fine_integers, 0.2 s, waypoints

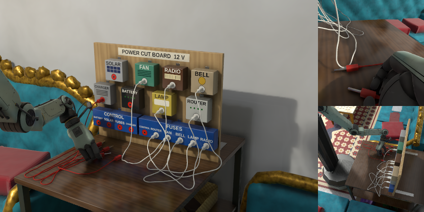R 648 38 3, 40 -25 -88, -64 -77 -7, 8, tips 23 37 129, 23 76 131, 8 52 89, -13 48 80. Base. Camera -471 -949 694, 81 50 -31, 52 -85 -1
64814,3787,297,27712,-10237,7238,763,2329,3713,12897,2344,7579,13095,833,5193,8893,-1343,4843,7966,0,0,0

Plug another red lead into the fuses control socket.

64843,3722,-117,27746,-10225,7196,823,2245,3681,12912,2329,7621,13079,832,5195,8907,-1343,4820,7941,-1,1,1
